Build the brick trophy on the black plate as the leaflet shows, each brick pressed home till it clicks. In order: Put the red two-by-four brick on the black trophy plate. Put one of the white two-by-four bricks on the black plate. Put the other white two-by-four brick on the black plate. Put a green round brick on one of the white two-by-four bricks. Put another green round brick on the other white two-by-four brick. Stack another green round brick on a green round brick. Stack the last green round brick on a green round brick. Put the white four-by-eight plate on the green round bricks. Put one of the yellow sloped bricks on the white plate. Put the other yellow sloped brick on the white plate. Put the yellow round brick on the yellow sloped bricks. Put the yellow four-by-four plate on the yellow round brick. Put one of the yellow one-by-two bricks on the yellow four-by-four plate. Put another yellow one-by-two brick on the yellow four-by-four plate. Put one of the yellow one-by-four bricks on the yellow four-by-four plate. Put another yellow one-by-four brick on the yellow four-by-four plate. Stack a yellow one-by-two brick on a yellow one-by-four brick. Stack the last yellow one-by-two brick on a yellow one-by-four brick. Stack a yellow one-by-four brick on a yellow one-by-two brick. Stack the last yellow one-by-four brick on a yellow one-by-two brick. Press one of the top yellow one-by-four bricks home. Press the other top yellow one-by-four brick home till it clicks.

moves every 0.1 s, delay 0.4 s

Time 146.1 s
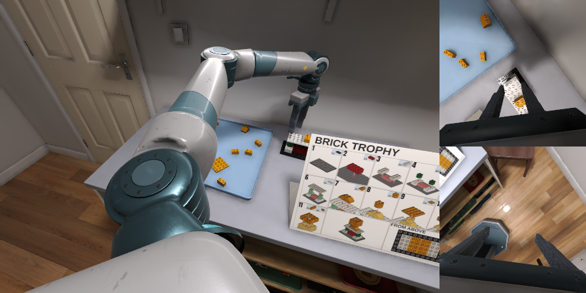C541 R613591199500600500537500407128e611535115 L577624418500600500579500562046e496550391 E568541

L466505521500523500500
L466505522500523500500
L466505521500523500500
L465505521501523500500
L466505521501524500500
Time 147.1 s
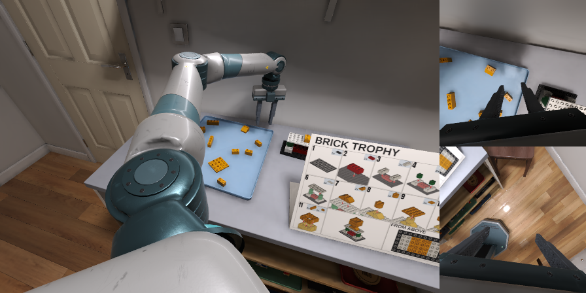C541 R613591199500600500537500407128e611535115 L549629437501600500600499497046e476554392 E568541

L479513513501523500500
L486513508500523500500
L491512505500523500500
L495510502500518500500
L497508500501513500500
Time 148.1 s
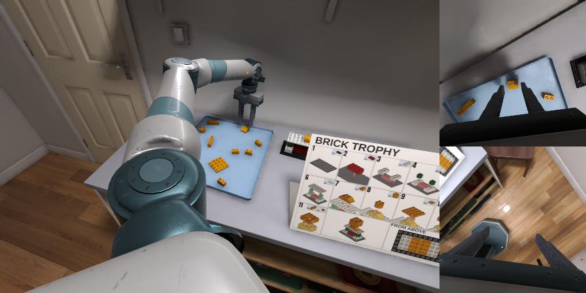C541 R613591199500600500537500407128e611535115 L531639449500600500578500437046e469557392 E568541

hold
L500502498500499500500e502506500
L500506498500498500500
L500511498
L500513498
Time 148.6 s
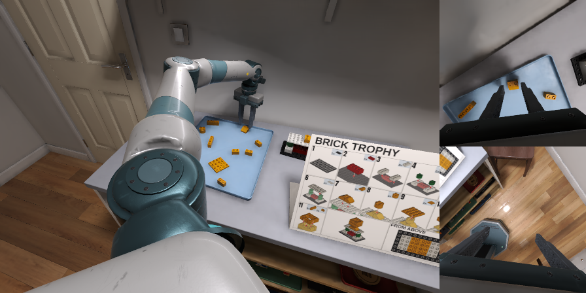C541 R613591199500600500537500407128e611535115 L532641449500600500576500435046e470557392 E568541

L500513498
L499510499
hold
hold
hold
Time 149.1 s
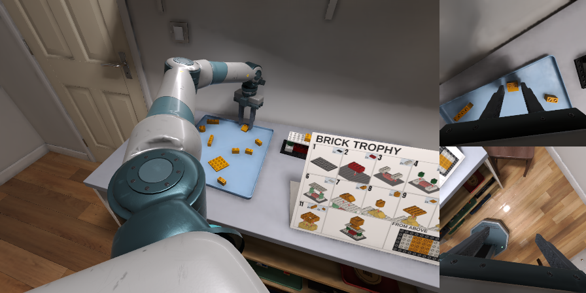C541 R613589199500600500537500407128e611535115 L532643448500600500577500436046e470557392 E568541

L499499499501500500460
L499499499500500500460
L499498499500500500462
hold
L500498498
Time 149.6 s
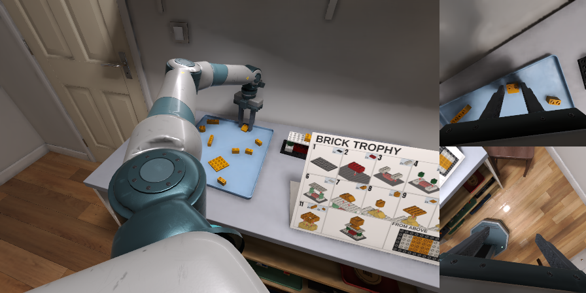C541 R613590199500600500537500407128e611535115 L532645448500600500577500436038e470558392 E568541

hold
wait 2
L500493499500497500500
L500488499500493500500
L500486499500486500500
L501488498500481500500
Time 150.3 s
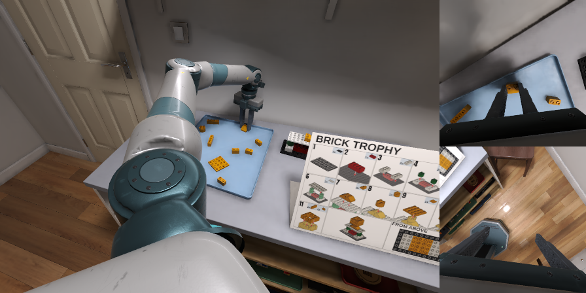C541 R613590199500600500537500407128e611535115 L532645448500600500577500436030e470558392 E568541

L502490497500478500500
L503491496500477500500
L504490496500476500500
L504490495500476500500
L506490494500476500500
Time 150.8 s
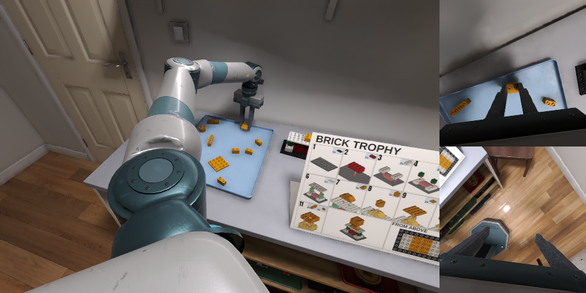C541 R613590199500600500537500407128e611535115 L532642448500600500585500447030e470557392 E568541

L507490494500476500500
L508490493500476500500
L508491493500476500500
L509491492500476500500
L509491492500476500500
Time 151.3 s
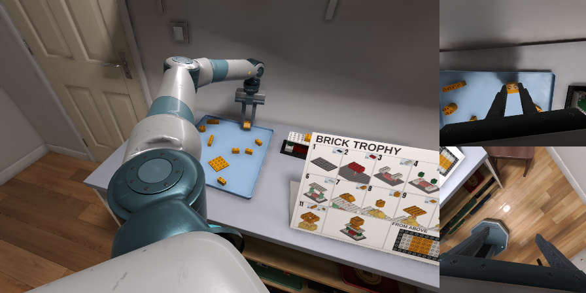C541 R613590199500600500537500407128e611535115 L534638447500600500598500480030e470557392 E568541

L510491491500476500500
L510492491500476500500
L510493491500476500500e506496501
L510493491500476500500e507496502
L510493491500476500500e507496500
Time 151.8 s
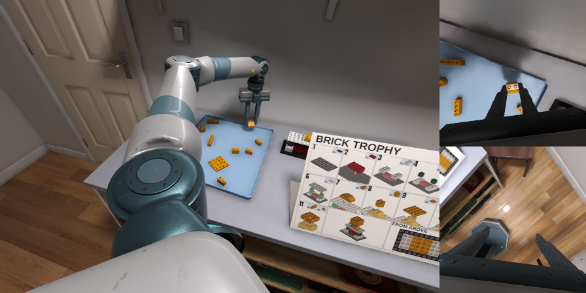C541 R613590199500600500537500407128e611535115 L538635444500600500598500519030e471556392 E568541

L511493491500476500500e507498499
L511493491500476500500e507498499
L511493491500476500500e508498500
L511493491500476500500
L511493491500477500500
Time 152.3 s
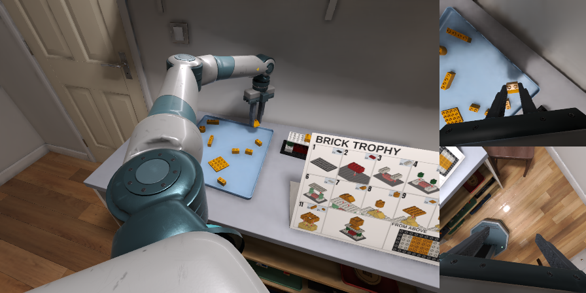C541 R613590199500600500537500407128e611535115 L542633441500600500587500549030e473555392 E568541

L510494491500477500500
L510494491501476500500
L511494491501476500500
L511493491500476500500
L511493491500476500500
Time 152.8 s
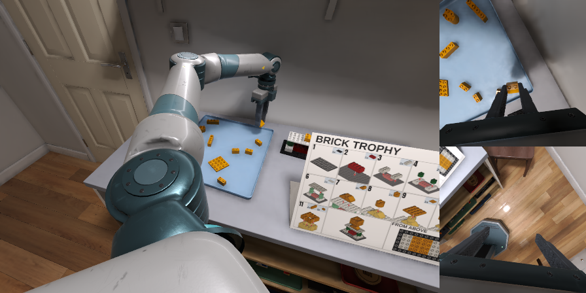C541 R613590199500600500537500407128e611535115 L547630438500600499564500577030e475554392 E568541

L511494491500476500500
L511494491500476500500
L510494491500476500500
L510494491500476500500
L510494491500476500500
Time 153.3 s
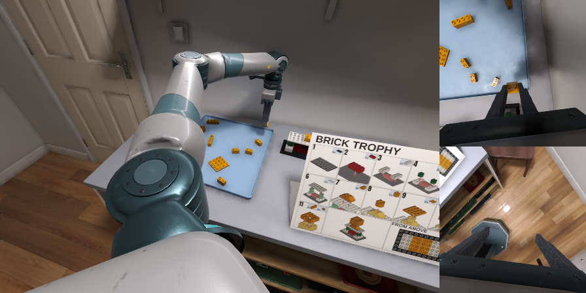C541 R613590199500600500537500407128e611535115 L552628434500600500533500594030e477554393 E568541

L511494491500476500500e510495499
L511493491500476500500
L511493491500476500500
L511493491500476500500
L511494491500476500500
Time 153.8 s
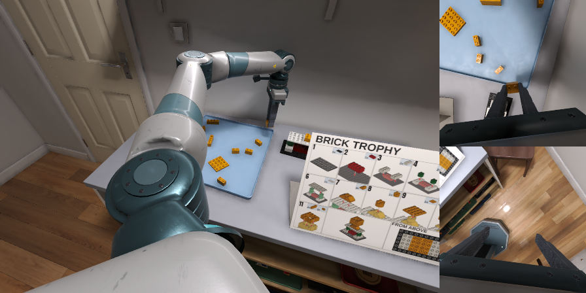C541 R613590199500600500537500407128e611535115 L556626431500600500498500600030e480553393 E568541

L511494491500476500500
L511494491501476500500
L510494491501476500500
L510494491500477500500
L510494491500477499500
